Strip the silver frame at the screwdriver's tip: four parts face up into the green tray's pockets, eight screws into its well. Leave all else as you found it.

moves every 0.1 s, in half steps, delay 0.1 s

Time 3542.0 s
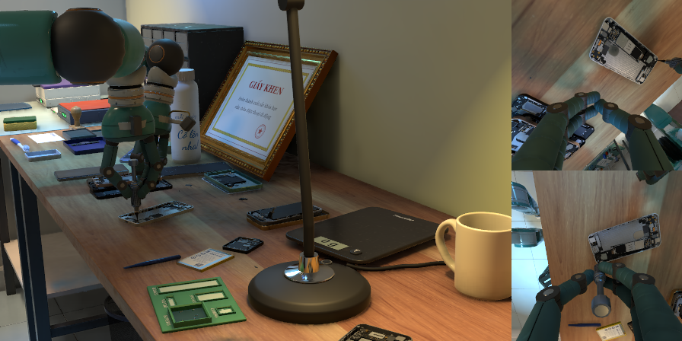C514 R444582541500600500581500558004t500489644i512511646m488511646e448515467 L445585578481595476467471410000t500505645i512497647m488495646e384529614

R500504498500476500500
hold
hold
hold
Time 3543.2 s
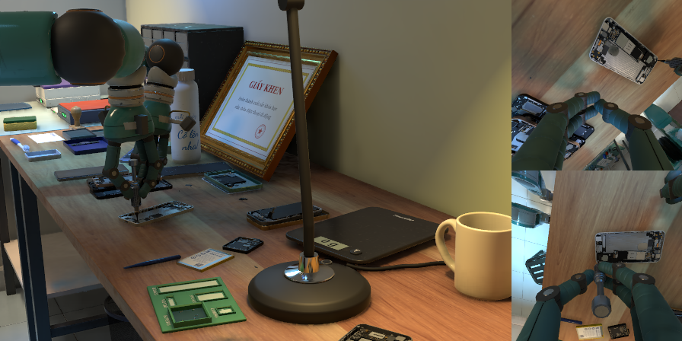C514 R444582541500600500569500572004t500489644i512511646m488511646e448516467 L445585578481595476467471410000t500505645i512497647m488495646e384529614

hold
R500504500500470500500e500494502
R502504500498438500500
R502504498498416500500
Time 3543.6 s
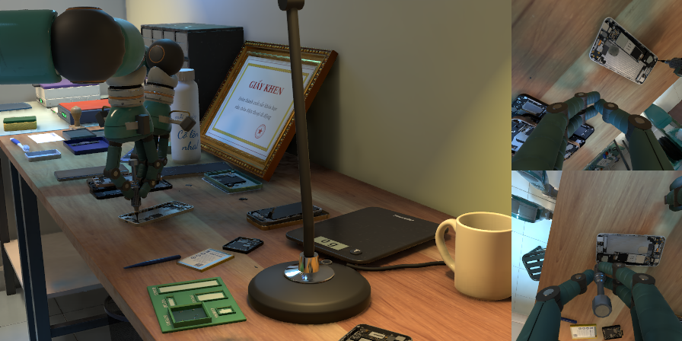C514 R444582541500600500552500585004t500489644i512511646m488511646e448515467 L445585578481595476467471410000t500505645i512497647m488495646e384529614

R502504498500402502500
R502504500500396502500e500498498
R504504499500396500500
R502504500498396500500
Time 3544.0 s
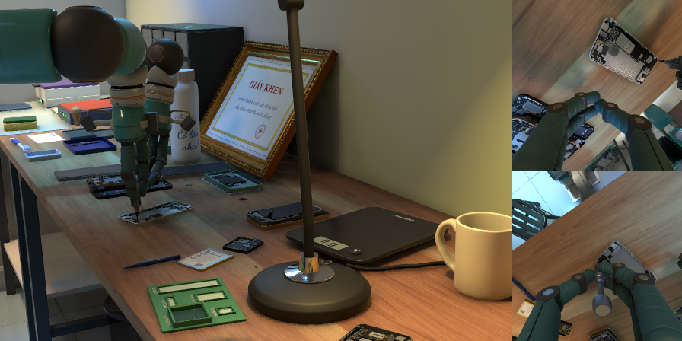C514 R445582541500600500482500598004t500489644i512511646m488511646e448515467 L445584578481595476467471410000t500505645i512497647m488495646e384529614

R502504500498394500500
R502504502500394500500e500498502
R502504502500402502500
R500504500498438500500
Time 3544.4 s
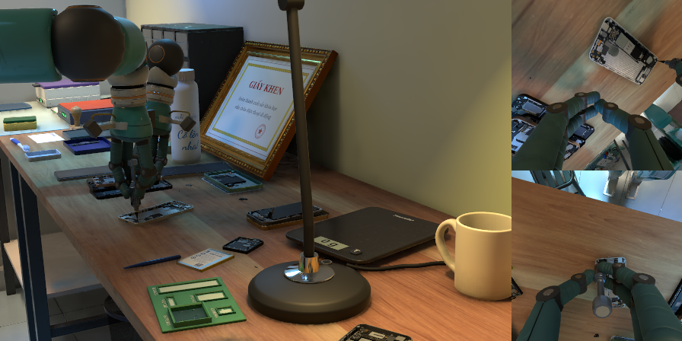C514 R445582541500600500425500566004t500489644i512511646m488511646e448515467 L445585578481595476467471410000t500505645i512497647m488495646e384529614

R500504500500476500500
hold
hold
hold
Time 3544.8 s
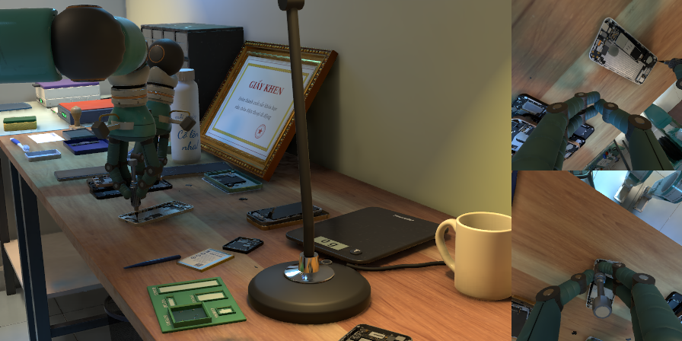C514 R445582541500600500414500551004t500489644i512511646m488511646e448515467 L445585578481595476467471410000t500505645i512497647m488495646e384529614

hold
hold
R500504498
hold
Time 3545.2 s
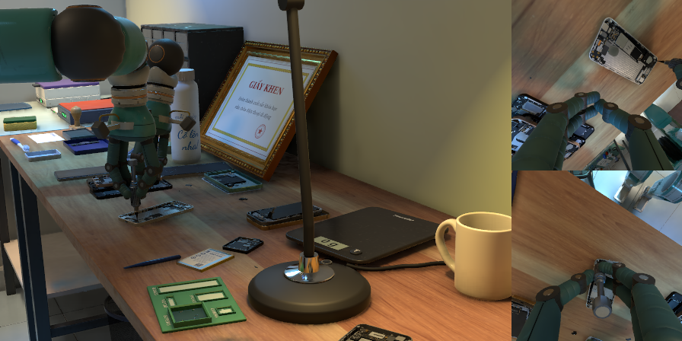C514 R445582541500600500414500551004t500489644i512511646m488511646e448515467 L445585578481595476467471410000t500505645i512497647m488495646e384529614

hold
hold
hold
hold
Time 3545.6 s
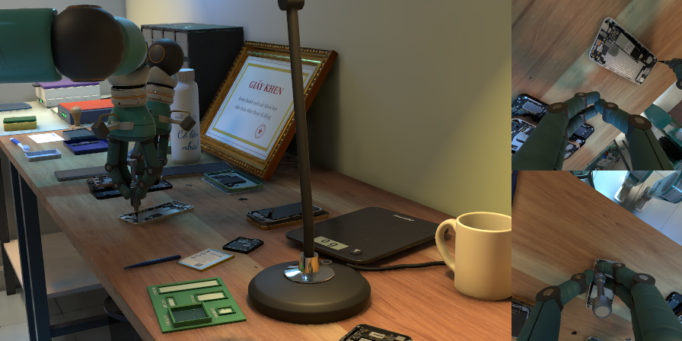C514 R445582541500600500414500551004t500489644i512511646m488511646e448515467 L445585578481595476467471410000t500505645i512497647m488495646e384529614

R500500498
R500496498
R500494500
hold
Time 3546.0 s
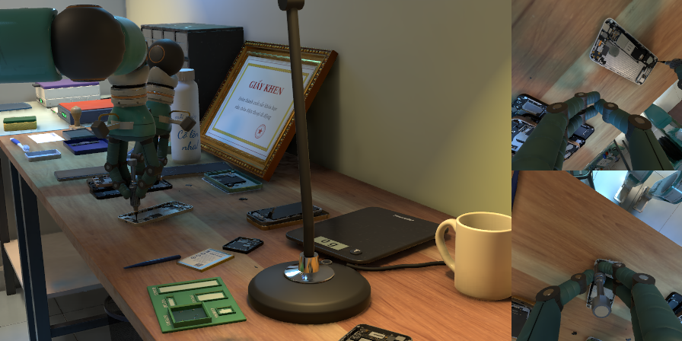C514 R445581541500600500414500551004t500489644i512511646m488511646e448514467 L445585578481595476467471410000t500505645i512497647m488495646e384529614

R500500500
R500504500
R500506500
hold
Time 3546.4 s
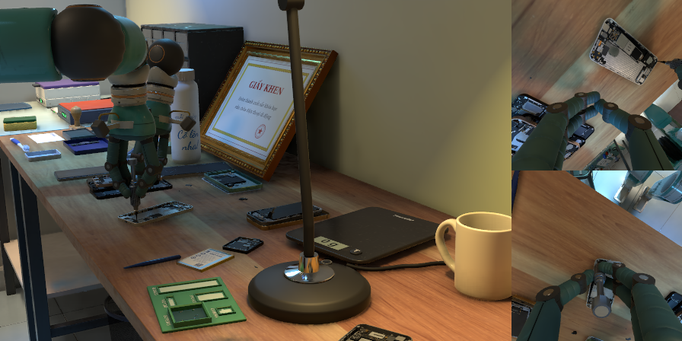C514 R445582541500600500414500551004t500489644i512511646m488511646e448515467 L445585578481595476467471410000t500505645i512497647m488495646e384529614

R500504500
hold
hold
hold
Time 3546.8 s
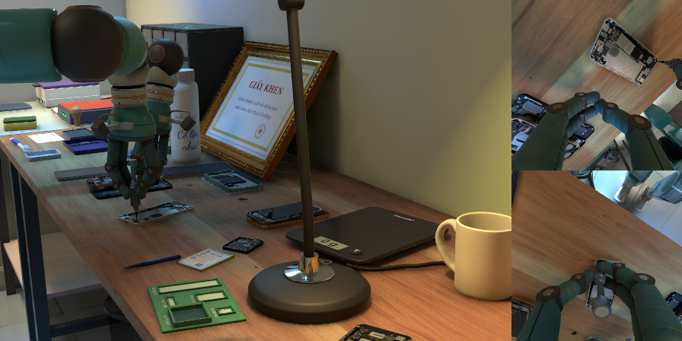C514 R445582541500600500414500551004t500489644i512511646m488511646e448515467 L445585578481595476467471410000t500505645i512497647m488495646e384529614

hold
hold
hold
R500500498
R500496498
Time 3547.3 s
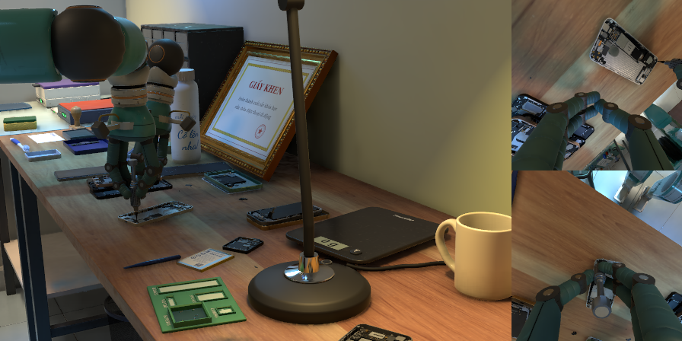C514 R445582541500600500414500551004t500489644i512511646m488511646e448515467 L445585578481595476467471410000t500505645i512497647m488495646e384529614

R500494500
R498496500
R498500500
R500504500
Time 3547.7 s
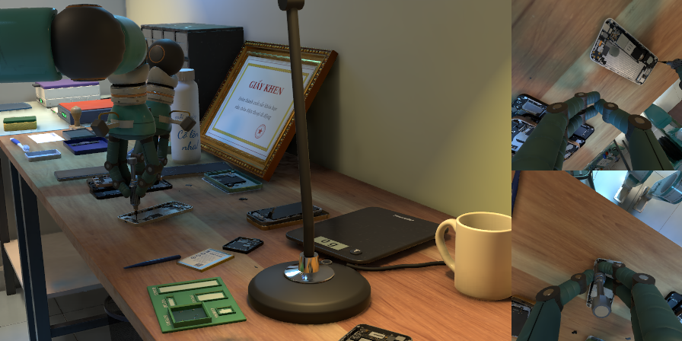C514 R445581541500600500414500551004t500489644i512511646m488511646e448514467 L445585578481595476467471410000t500505645i512497647m488495646e384529614

R500504500
R500504500
R500504500
R500504500
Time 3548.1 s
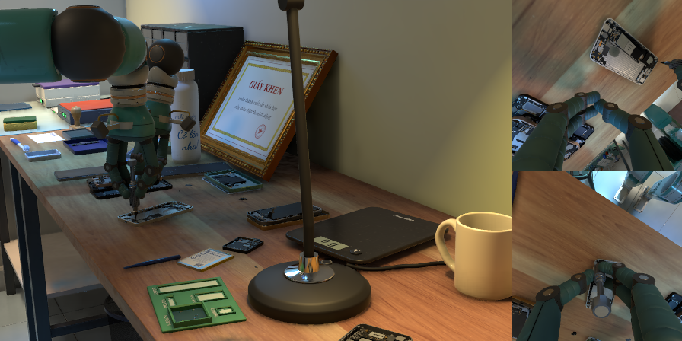C514 R445582541500600500414500551004t500489644i512511646m488511646e448515467 L445585578481595476467471410000t500505645i512497647m488495646e384529614

hold
hold
hold
R500496500
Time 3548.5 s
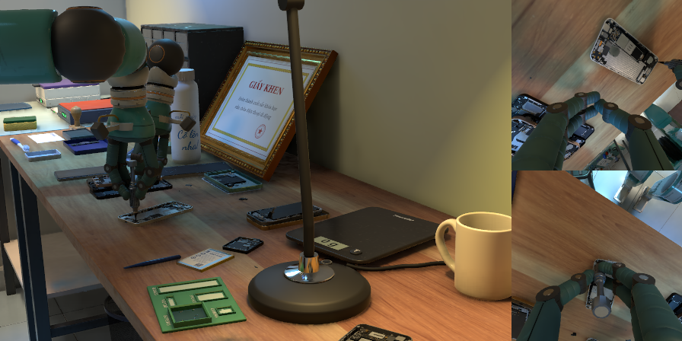C514 R445582541500600500414500551004t500489644i512511646m488511646e448515467 L445585578481595476467471410000t500505645i512497647m488495646e384529614

R500492500
hold
hold
hold
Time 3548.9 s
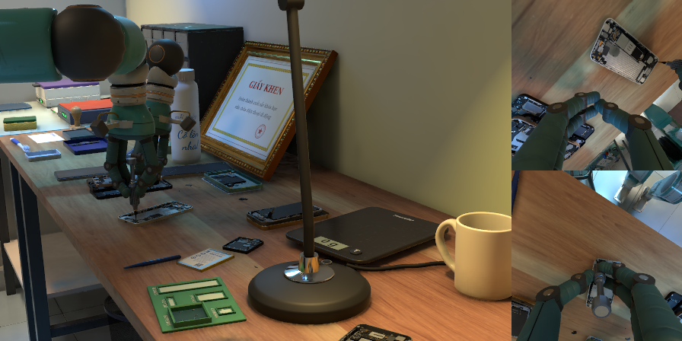C514 R445581541500600500414500551004t500489644i512511646m488511646e448515467 L445585578481595476467471410000t500505645i512497647m488495646e384529614

R502500498
hold
R500502498
R500504500
R500504500
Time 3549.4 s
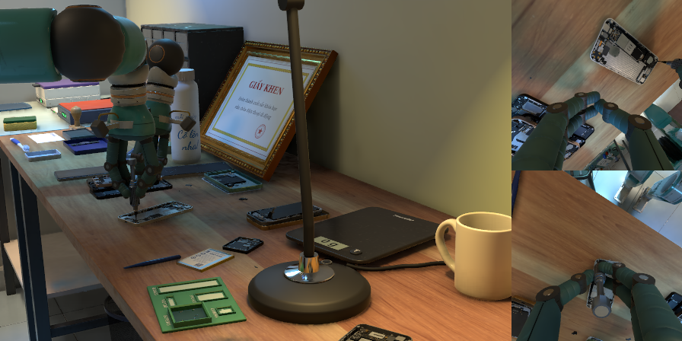C514 R445582540500600500414500551004t500489644i512511646m488511646e448515466 L445585578481595476467471410000t500505645i512497647m488495646e384529614

R500504500
R500504500
hold
R500504500
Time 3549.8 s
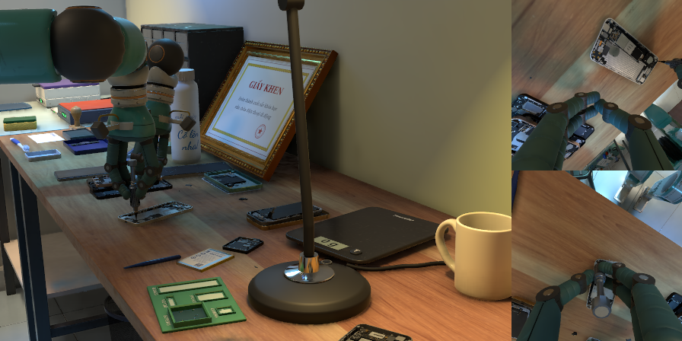C514 R445582541500600500414500551004t500489644i512511646m488511646e448515466 L445585578481595476467471410000t500505645i512497647m488495646e384529614

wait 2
R500504500498470500500
R500504500498438500500
R500504502500416500500e500496502
R500504502500404500500
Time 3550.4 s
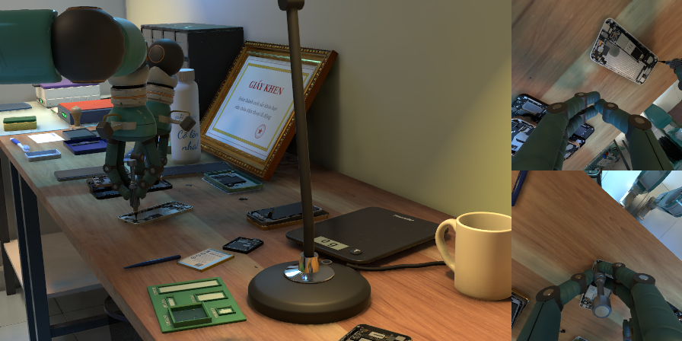C514 R445582541500600500405500532004t500489644i512511646m488511646e448515467 L445585578481595476467471410000t500505645i512497647m488495646e384529614

R500504502498398500500
R500504502498396500500
R498504502500396502500e500498500
R498504500500396502500
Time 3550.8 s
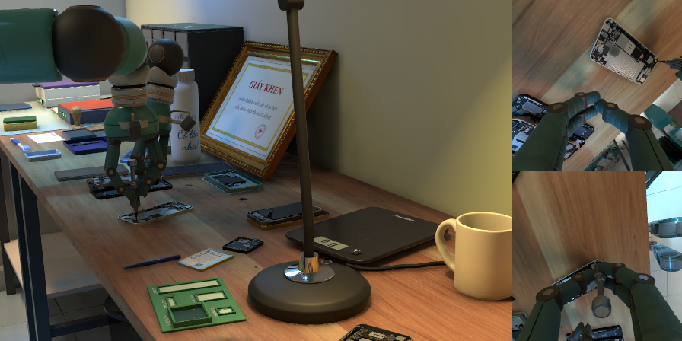C514 R445582541500600500412500453004t500489644i512511646m488511646e448515467 L445585578481595476467471410000t500505645i512497647m488495646e384529614

R498504500500396500500
R498504500500402500500
R498504500498438500500
R500504500498476500500
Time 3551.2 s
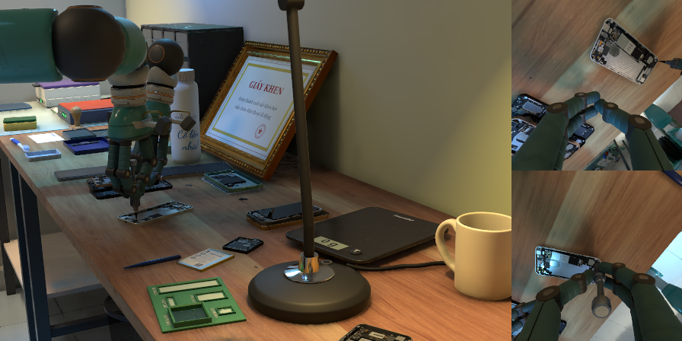C514 R445582542500600500463500407004t500489644i512511646m488511646e448515468 L445585578481595476467471410000t500505645i512497647m488495646e384529614

hold
hold
hold
hold
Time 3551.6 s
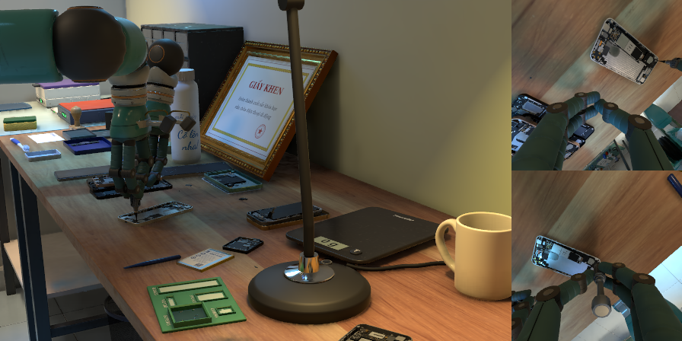C514 R445582542500600499468499405004t500489644i512511646m488511646e448515468 L445585578481595476467471410000t500505645i512497647m488495646e384529614

hold
hold
hold
hold
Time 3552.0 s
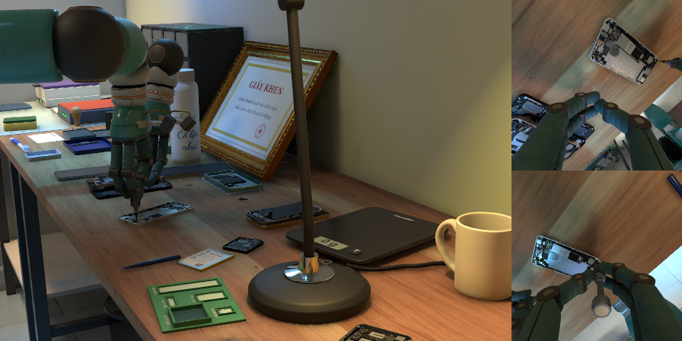C514 R445582542500600499468499405004t500489644i512511646m488511646e448515468 L445585578481595476467471410000t500505645i512497647m488495646e384529614

R498500498
R498496498
R500496500
hold
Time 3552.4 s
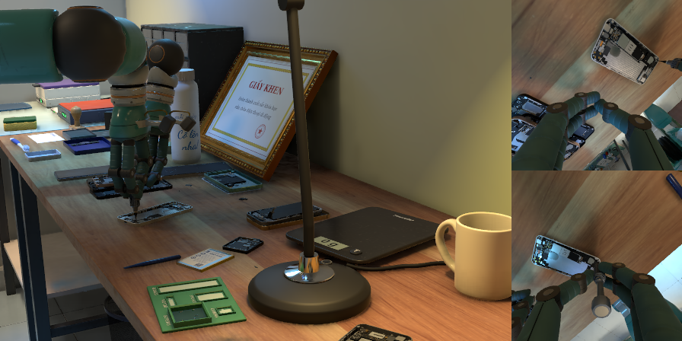C514 R445581541500600499468499405004t500489644i512511646m488511646e448515468 L445585578481595476467471410000t500505645i512497647m488495646e384529614

hold
R498502500
R498504500
R500506500
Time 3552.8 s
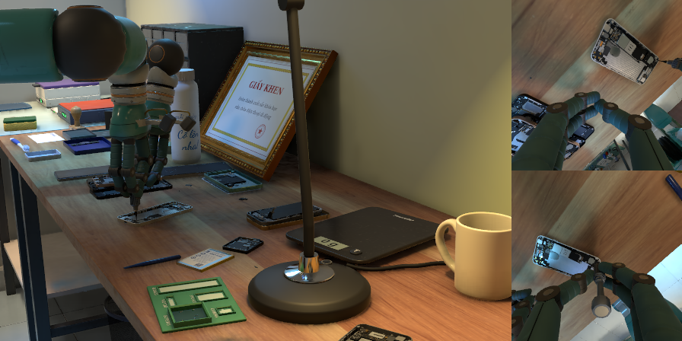C514 R445582542500600499468499405004t500489644i512511646m488511646e448515468 L445585578481595476467471410000t500505645i512497647m488495646e384529614

hold
R500504500
Re500494500
hold
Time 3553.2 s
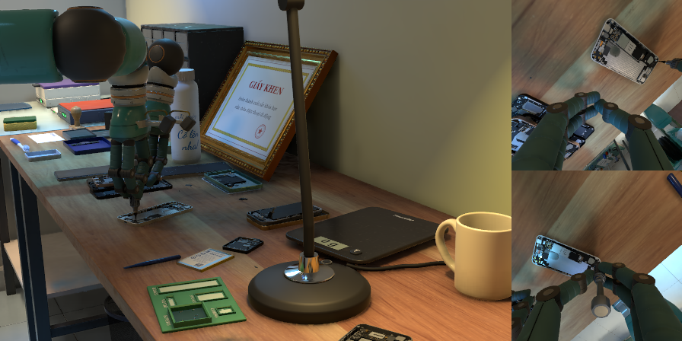C514 R445582542500600499468499405004t500489644i512511646m488511646e448514468 L445585578481595476467471410000t500505645i512497647m488495646e384529614

hold
hold
hold
hold
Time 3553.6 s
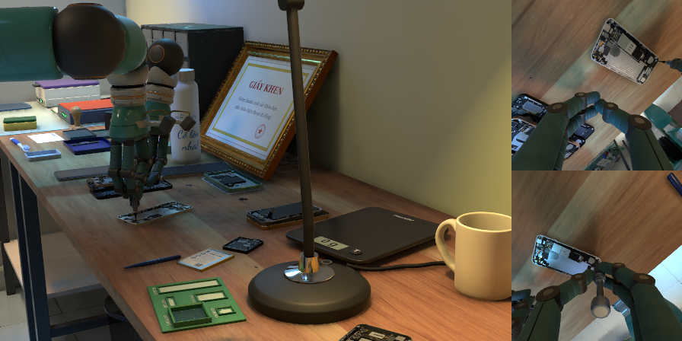C514 R445582542500600499468499405004t500489644i512511646m488511646e448514468 L445585578481595476467471410000t500505645i512497647m488495646e384529614

R500500498
R500496498
hold
hold
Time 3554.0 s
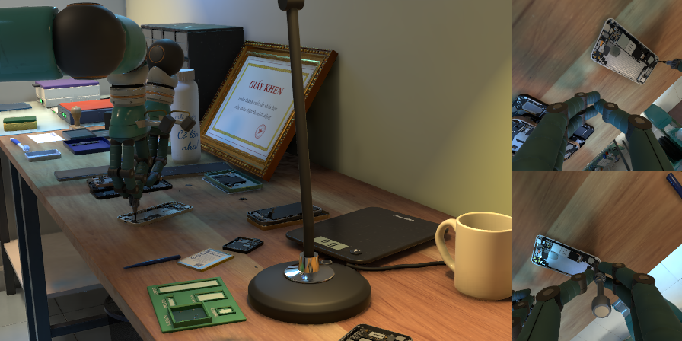C514 R445582541500600499468499405004t500489644i512511646m488511646e448514468 L445585578481595476467471410000t500505645i512497647m488495646e384529614

hold
R500502500
hold
R500504500
R500504500
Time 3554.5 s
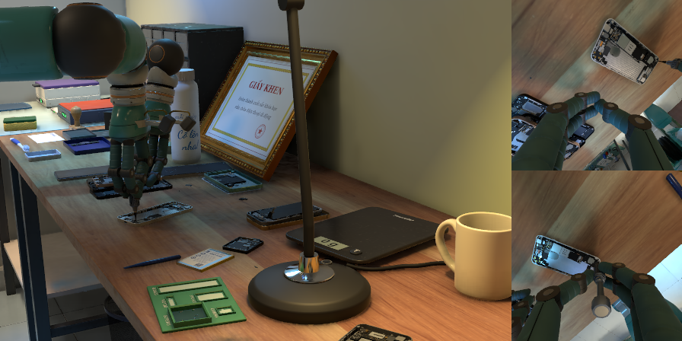C514 R445582541500600499468499405004t500489644i512511646m488511646e448514468 L445585578481595476467471410000t500505645i512497647m488495646e384529614

R500504500
hold
hold
hold
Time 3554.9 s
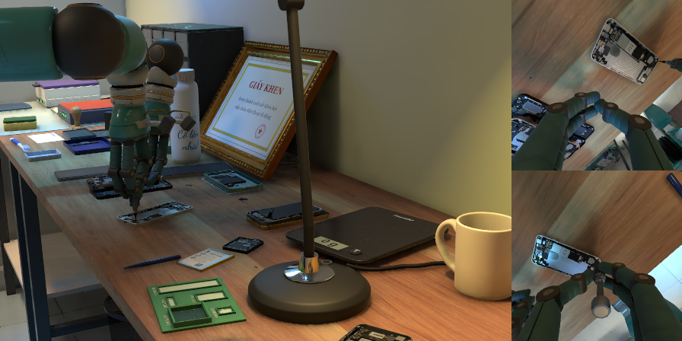C514 R445582542500600499468499405004t500489644i512511646m488511646e448514468 L445585578481595476467471410000t500505645i512497647m488495646e384529614

hold
hold
hold
hold
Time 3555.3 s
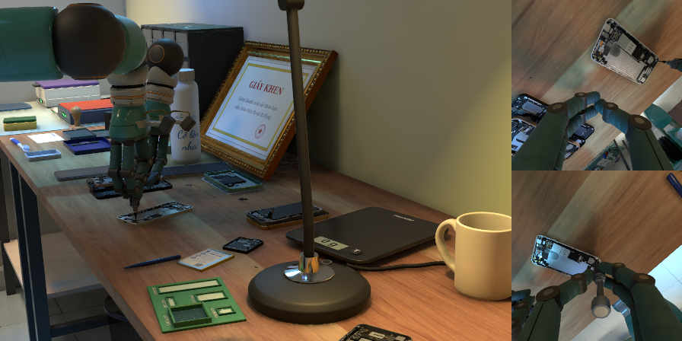C514 R445582542500600499468499405004t500489644i512511646m488511646e448514468 L445585578481595476467471410000t500505645i512497647m488495646e384529614

hold
hold
hold
R500500500
